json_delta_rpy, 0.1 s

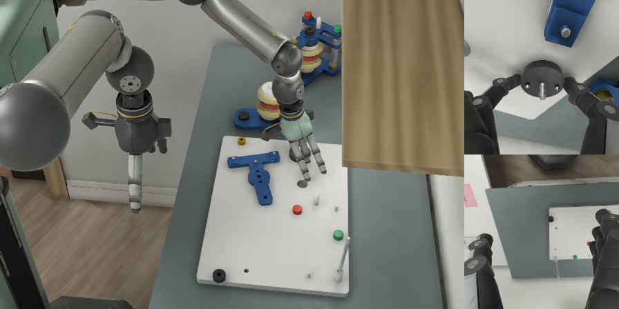R 351 -134 379, 0 0 -100, 0 100 0, 126, tips 0 -75 145, 23 74 147, 0 74 147, -23 74 147. L 651 310 35, 18 10 -98, -45 89 1, 52, tips 0 37 145, 23 -97 133, 0 -33 146, -23 -96 135. Base. Camera 585 -939 1223, -6 72 -70, 100 9 0

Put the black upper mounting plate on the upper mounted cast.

{"left": {"position": {"x": 0.1, "y": 0.2, "z": 0.3}, "grip": 0.29, "thumb": {"thumb_x": 0.0, "thumb_y": -1.0, "thumb_z": -0.2}, "index": {"index_x": 0.0, "index_y": 2.4, "index_z": 1.5}, "middle": {"middle_x": 0.0, "middle_y": 1.3, "middle_z": 0.1}, "ring": {"ring_x": 0.0, "ring_y": 2.1, "ring_z": 1.6}}}
